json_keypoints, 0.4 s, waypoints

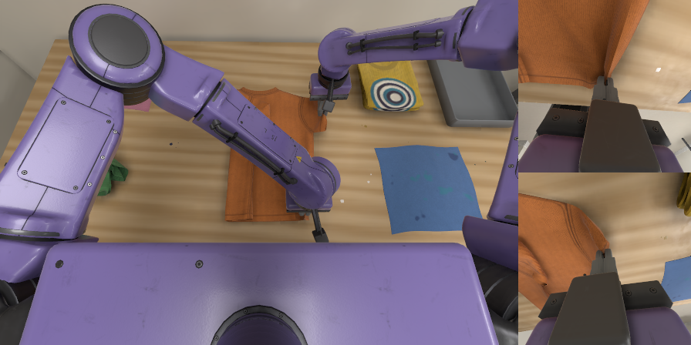R 542 -185 59, 0 -7 -100, -2 -100 7, 4. L 255 -117 34, 0 -10 -100, -1 -100 10, 4. Base. Head 0 68. Camera 107 -1 654, 37 0 -93, 0 -100 0
{"right": {"points": [542.7, -176.6, 179.0, 542.5, -173.0, 58.5, 542.0, -196.6, 60.1]}, "left": {"points": [254.5, -105.4, 153.5, 254.6, -129.3, 35.3, 254.9, -105.3, 32.9]}, "base": [0.0, 0.0, 0.000], "head": [0.000, 1.188]}

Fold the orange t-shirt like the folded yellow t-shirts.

{"right": {"points": [542.6, -116.0, 215.0, 542.6, -125.9, 94.9, 542.2, -149.2, 99.1]}, "left": {"points": [255.6, -71.3, 163.6, 255.1, -115.7, 51.5, 255.3, -92.7, 44.9]}, "base": [0.6, 0.0, 0.000]}
